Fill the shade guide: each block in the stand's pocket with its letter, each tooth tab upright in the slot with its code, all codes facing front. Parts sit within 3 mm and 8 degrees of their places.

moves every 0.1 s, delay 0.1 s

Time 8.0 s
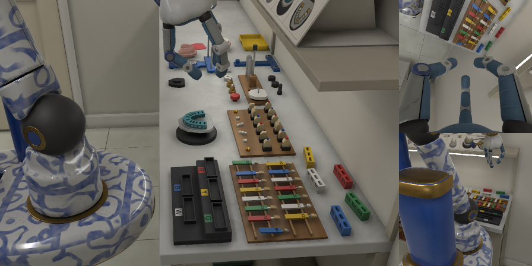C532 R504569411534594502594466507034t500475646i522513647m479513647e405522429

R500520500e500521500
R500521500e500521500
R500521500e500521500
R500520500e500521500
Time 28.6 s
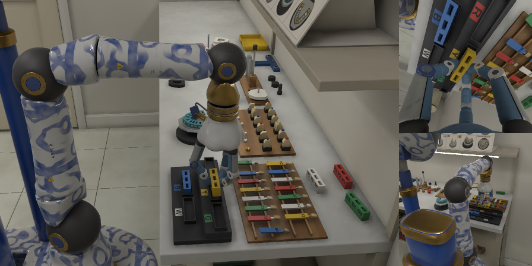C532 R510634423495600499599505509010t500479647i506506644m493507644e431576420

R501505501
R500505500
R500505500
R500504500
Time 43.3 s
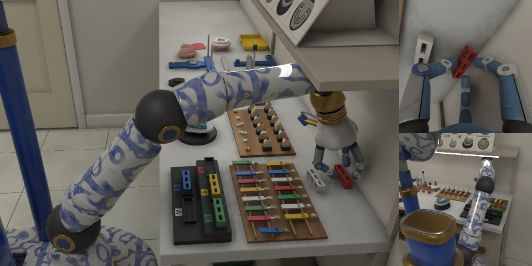C532 R582642443533594505593466512034t500475647i521513646m478513647e485593413

R501503500500500504500
R500501501500500502500
hold
hold
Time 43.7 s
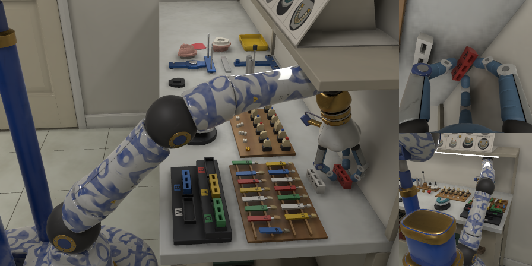C532 R582643443529596505595471512034t500475647i521513646m478513647e488595414

R500500499t500503500i498498500m503498500
Rt500505500i496497500m505497500
hold
Rt500505500i496498500m505497500
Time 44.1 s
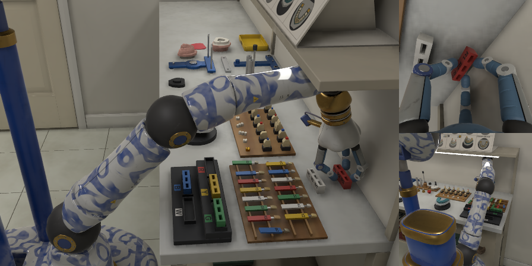C532 R582643443529596505595471512028t500478647i519511647m481511647e488595414

Rt500501500i496498500m505497500
Ri496497500m505497500
Rt500499500i495497500m506496500
Ri495497500m506496499
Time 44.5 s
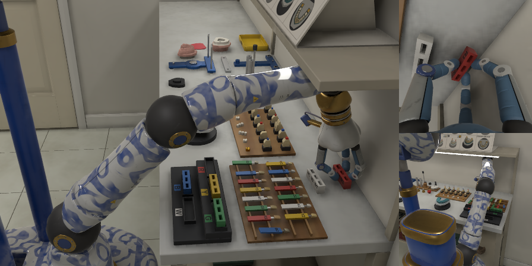C532 R582643443529596505595471512021t500479647i515509647m486509648e488595414

Ri495497500m506496499
Ri495496500m506496499
Ri494496499m506496499
Ri494496499m501498499
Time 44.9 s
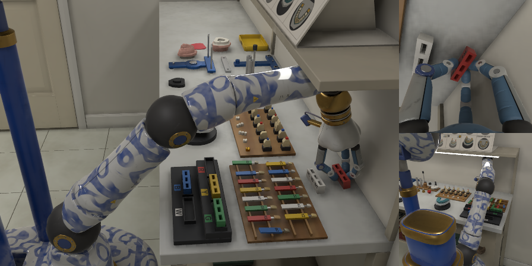C532 R582643443529596505595471512015t500477647i510507648m491506648e488595414

R499498500500500497500t500502499i494496499
R499495500501500494500t500507498i495496497m506495497
R498493500501500492500t500510496i491494493m511493494
R499492500501500491500t500513495i489492491m514491492
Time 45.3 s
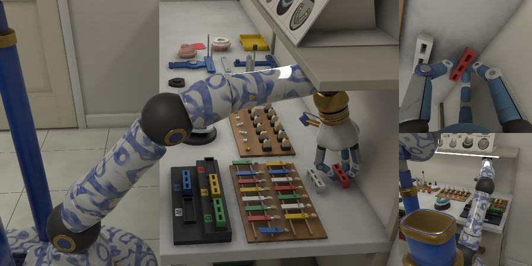C532 R582642443534594505593465512011t500477648i507505647m493505647e483592413

R498490500502500489500
R497488500502500487500i489492492
R491488499501500488500
R483490499500500490500
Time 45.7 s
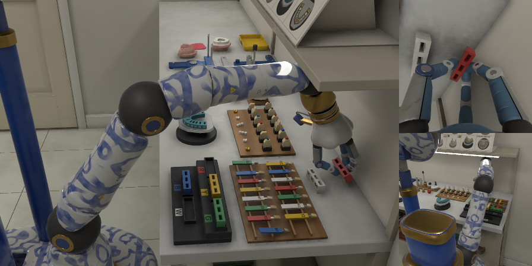C532 R581637443549587507586450511009t500478647i506505646m494505647e472585412

R468492500499500494500
R455493500498500500500
R449491500498501505500
R449489500498501509500
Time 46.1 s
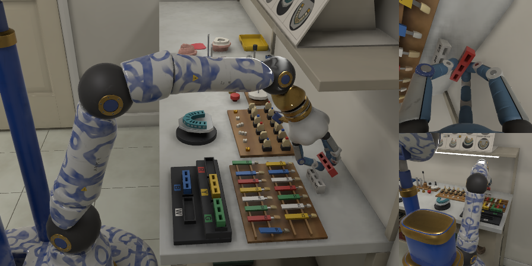C532 R566634443555584505583445511009t500477647i506505646m494505647e453578415

R449490501498501513500
R449493501499501515500
R449497501499501517500
R449500501499501518500
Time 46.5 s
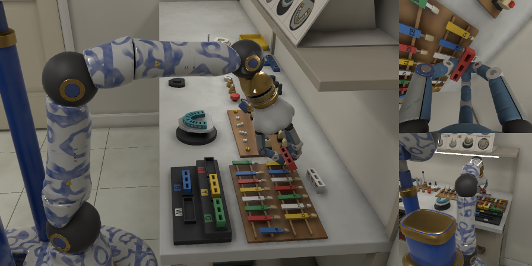C532 R544631443540591503591460511009t500477647i506505646m494505647e440576419

R450502501499501519500m510491493
R449502501499501519500
R451501500499501517500
R455501500500501516500
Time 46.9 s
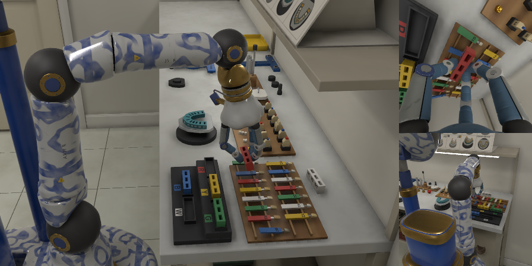C532 R522632443517599501598483510009t500477647i506504646m494504647e433576421

R465501499500500514500
R475501499500500511500
R486500499
hold
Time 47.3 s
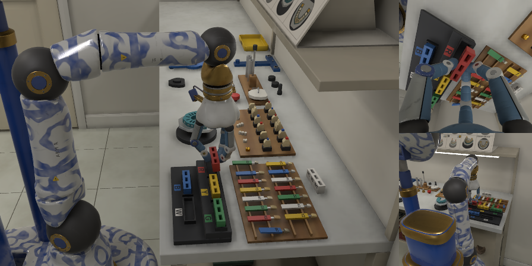C532 R508633443501600501600499509009t500477647i506504646m494504647e429576422

hold
hold
R501501500499500502500
R501503500498501503500
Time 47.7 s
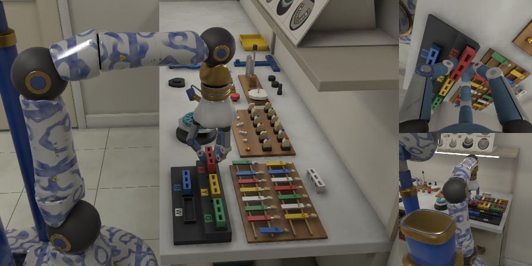C532 R508633443500600501600500509009t500477647i506504646m494504647e430576421

R502504500497501503500
R501504500497501503500
R501505500
R500505500
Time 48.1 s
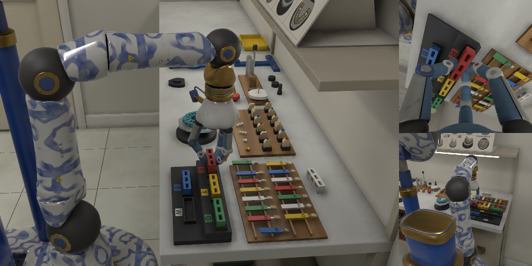C532 R508634443496600497600505508009t500477647i506504646m494504647e434576421

R500505500t500513495i490491493m509492494
R500504500
hold
hold
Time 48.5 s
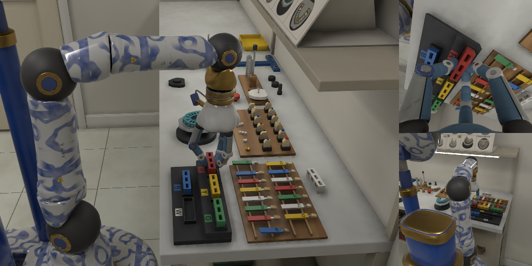C532 R508636443496600497600505508009t500477647i506504646m494504647e434576421

hold
R499500500t500506497i494495496m505496497
Rt500500499i499500500m501500500
R499500499t500499500i501500500m499500500
Rt500499500i502501500m498501500
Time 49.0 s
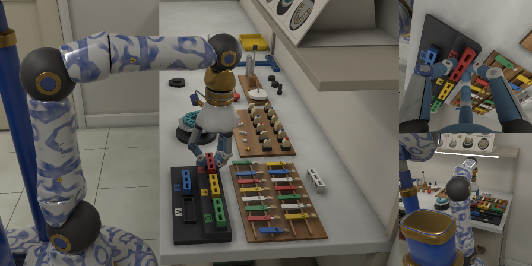C532 R508636443496600497600504508012t500476647i507505647m494505647e433576421

R498500500t500498500
Rt500498500i503501500m497501500
Rt500493500i512506500m488505500
Rt500496499i515507499m484507499
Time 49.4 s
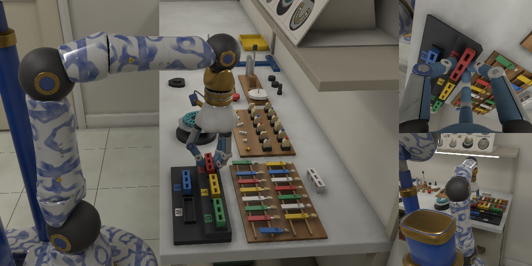C532 R508636443496600497600505508019t500472647i511507646m490507647e433576421

Rt500499499i511505500m488506500
Rt500504499i504502500m495503500
Rt500505500i500500501m500500501
Rt500505500m501499500
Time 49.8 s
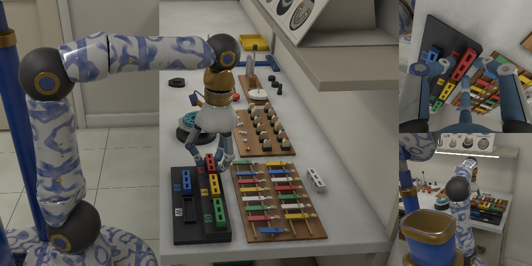C532 R508636443496600497600505508034t500473646i521512646m479512647e433576421

R500499500t500501500
R503492499500499499500i501501500m499500500
R508483498501499497500
R524483496502499493500m499501500
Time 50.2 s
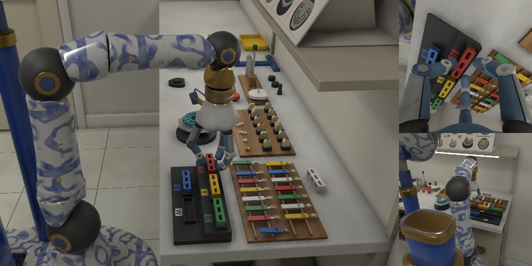C532 R509633443498600498600503508033t500474646i521512647m479512647e433576421

R541489495502498487500t500501500
R556498494503498483500
R562503493503497480500
R566507492504497478500
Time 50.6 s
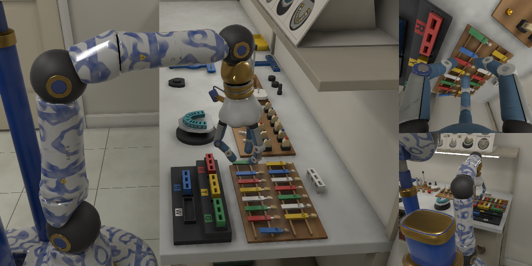C532 R531631440519598502598481511034t500475646i521513647m479513647e441576418

R566507493504497478500
R560508493503497480500
R553509494503498483500
R540509495502498486500e516504491
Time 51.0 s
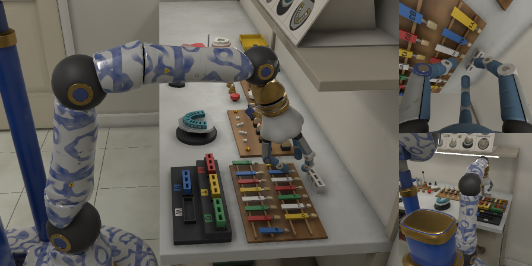C532 R557634437544590507589456513034t500475646i522513647m479513647e451577415

R529508497502499490500e512503492
R515504498
R506502500
hold
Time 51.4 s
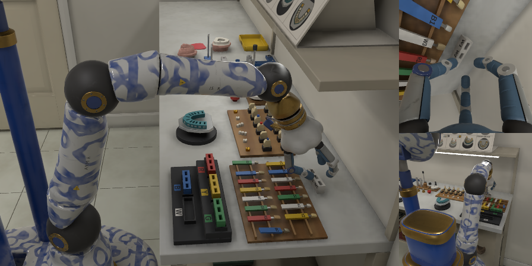C532 R566636436551586509585448513034t500475646i522513647m479513647e455578412

hold
R500503501499499503500
R500507502498499507500
R501509502498499509500
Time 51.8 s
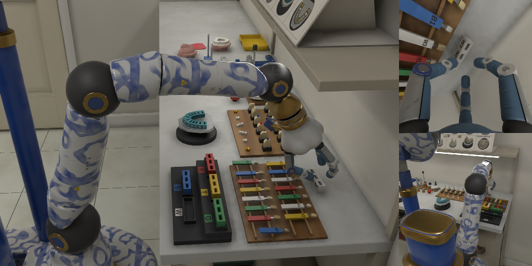C532 R566638437547588508587452515034t500475646i522513647m479513647e457579412

R500509501498500509500
R500507501499500509500
R501506501499500507500
R501505500499500506500
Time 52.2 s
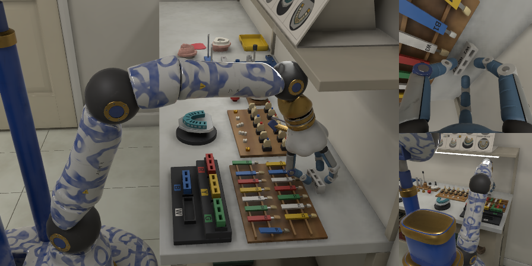C532 R565641437536593507592464516034t500475646i522513647m479513647e465582411

R501504500499500505500
R501503500499500505500
R500502500499500504500
R500502500
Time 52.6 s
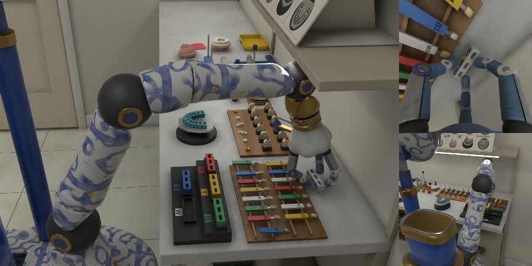C532 R566643437529595506594470516034t500475646i522513647m479513647e469584410

hold
hold
Rt500502500i498498500m502498500
Rt500505500i496497500m504497500
Ri496497500
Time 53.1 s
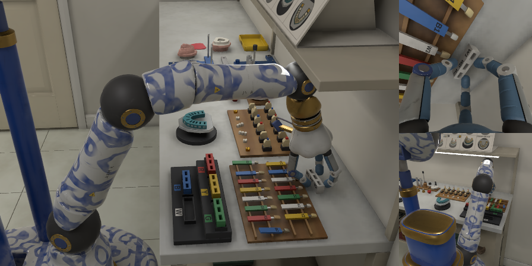C532 R566643437529596505594471516030t500477646i520512647m480511647e470584410

Rt500505500i495497500m504498500
Rt500499500i495497500m505498500
Rt500499500i495497500m505497500
Ri500500499m505497500
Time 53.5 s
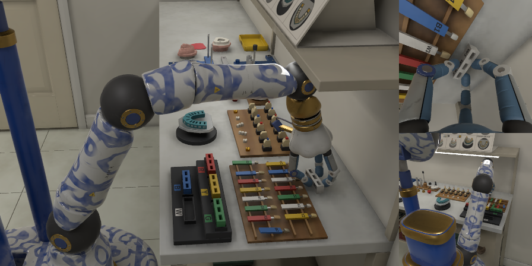C532 R565643437529596505594471516022t500478647i515509647m485510647e470584410

Rm505497500
Rm505496500
R500499500m505496499
R500497500501500497500m506496499
